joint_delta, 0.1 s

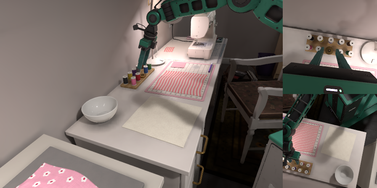R joints -34 55 -12 53 -24 50 5, 999 418 849, 24 25 -94, 71 -70 0, 51. Camera 51 720 1241, 83 -24 -51, -33 -94 -8

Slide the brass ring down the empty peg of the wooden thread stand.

R497446493551493505497540
